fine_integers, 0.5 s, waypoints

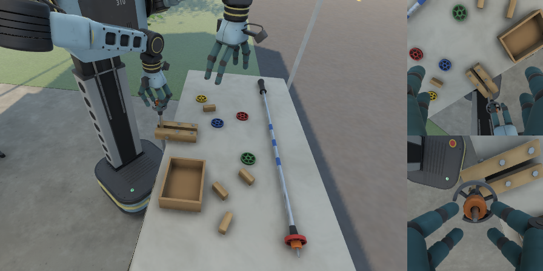R 330 -14 929, 0 0 -100, 96 27 0, 36, tips 18 -26 131, 19 26 131, -19 23 131, -19 -23 131. L 562 80 1117, 0 0 -100, 0 -100 0, 112, tips 19 66 131, 19 -66 131, -19 -66 131, -19 66 131. Base. Camera 880 -406 1399, -45 57 -69, 75 66 6
33049,-1364,92924,-19039,-24985,15,3564,1823,-2616,13061,1857,2567,13115,-1857,2304,13060,-1857,-2327,13073,56177,7961,111650,31394,3,-22,11170,1857,6610,13104,1857,-6608,13104,-1857,-6609,13104,-1857,6614,13101,0,0,0

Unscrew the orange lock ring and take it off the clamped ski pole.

30875,-595,92970,-30315,-8218,34,3551,1828,-2590,13057,1857,2616,13110,-1857,2494,13121,-1857,-2488,13115,56170,7976,111678,31399,0,-15,11170,1857,6610,13104,1857,-6608,13104,-1857,-6609,13104,-1857,6614,13102,-25,-3,1
